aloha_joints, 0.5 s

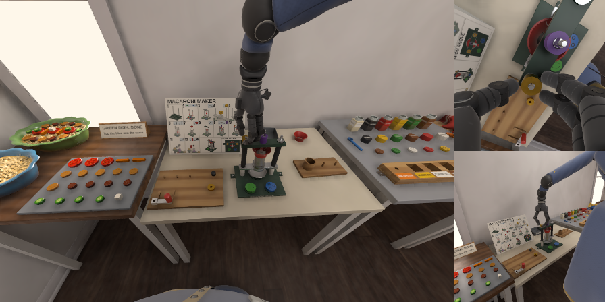R joints 140 17 -123 119 -53 34 -26, 614 3 244, 1 1 -100, -81 -58 -1, 31, tips 0 -27 176, 15 26 178, -15 26 178. Torso joints 544. Head 8 42. Camera 138 8 587, 74 10 -67, 14 -99 0
[2.442, 0.302, -2.141, 2.074, -0.931, 0.589, -0.460, 0.20, 0.000, -0.027, 0.176, 0.015, 0.026, 0.178, -0.015, 0.026, 0.178, 0.544, 0.139, 0.730]

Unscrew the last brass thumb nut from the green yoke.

[2.378, 0.338, -2.056, 2.068, -1.038, 0.570, 0.497, 0.21, 0.000, -0.028, 0.176, 0.015, 0.026, 0.178, -0.015, 0.026, 0.178, 0.544, 0.138, 0.730]
